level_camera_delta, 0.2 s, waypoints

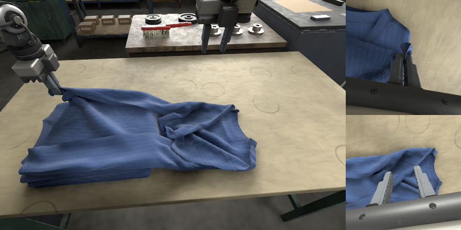R 107 203 418, -1 99 17, 100 -1 8, 39. L -365 334 400, 0 100 4, -8 -4 100, 4. Base. Head 0 49. Camera 1255, 0 75 66, 100 0 0

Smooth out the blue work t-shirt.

R500500500 L501519476488500499498 B500500500
